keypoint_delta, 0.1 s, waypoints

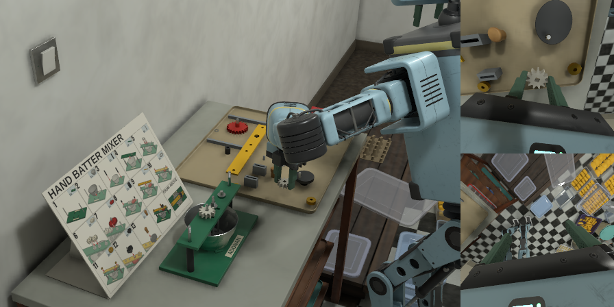R 675 721 2006, 0 100 0, 77 0 64, 110. L 162 1012 1451, 0 100 0, 73 0 -68, 40. Base. Camera 1067, 0 53 85, 100 -1 0

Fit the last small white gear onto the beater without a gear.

R500500500501500499501500499 L462442452509500551494501452 B500500500
